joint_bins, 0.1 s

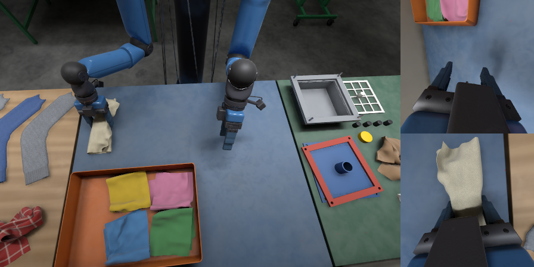R joints 30 -6 122 12 -100 -32, 417 -358 16, 34 3 -94, 10 -100 0, 62. L joints -13 6 129 -3 -102 -80, 519 129 138, 54 -7 -84, -84 0 -54, 68. Torso joints 617. Base. Camera 738 10 704, -39 5 -92, 0 100 6

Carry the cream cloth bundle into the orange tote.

128 128 128 128 127 128 160 128 128 128 128 128 128 186 128 128 128 128
